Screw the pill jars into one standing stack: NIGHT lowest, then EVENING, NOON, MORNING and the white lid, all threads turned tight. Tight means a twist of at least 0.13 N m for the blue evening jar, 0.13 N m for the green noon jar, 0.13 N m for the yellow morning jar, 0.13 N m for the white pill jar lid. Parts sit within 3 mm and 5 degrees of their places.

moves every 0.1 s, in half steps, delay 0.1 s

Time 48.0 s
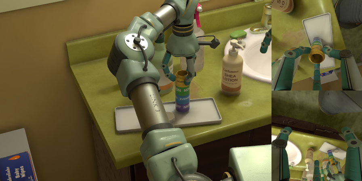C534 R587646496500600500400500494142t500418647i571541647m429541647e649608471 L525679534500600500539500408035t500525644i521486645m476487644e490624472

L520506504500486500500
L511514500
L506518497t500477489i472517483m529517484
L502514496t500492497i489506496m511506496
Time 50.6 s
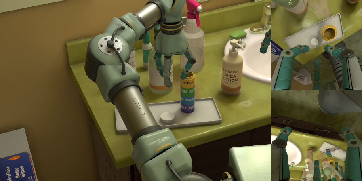C534 R587646496500600500400500494142t500418647i571541647m429541647e649608471 L514673524500600500595500531050t500534647i528483646m472483646e475622466

L485576487500354500500e467574509
L496580498500360500500e482576516
L503576506500370500500
L505560509500396500500
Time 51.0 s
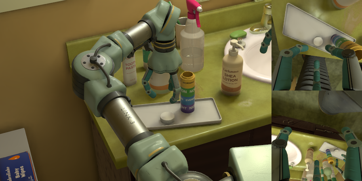C534 R587646496500600500400500494142t500418647i571541647m429541647e649608471 L511686521500600500532500595054t500535647i530482646m470482647e467635466

L507542507500426500500
L506522503500456500500
L503512500500478500500
hold
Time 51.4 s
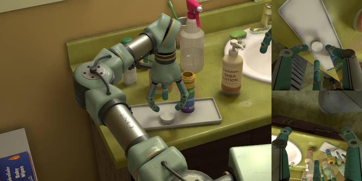C534 R587646496500600500400500494142t500418647i571541647m429541647e649608471 L511694523500600500490500599054t500535647i530482646m470482647e468640467

L501500499
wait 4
L503496497
hold
hold
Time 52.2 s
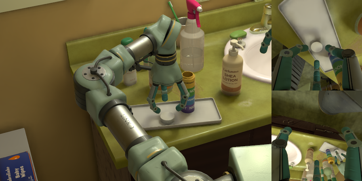C534 R587646496500600500400500494142t500418647i571541647m429541647e649608471 L512694523500600500488500599054t500535647i530482646m470482647e468640468

L501512499
L501528499
L501546499
L501550499
L500542497
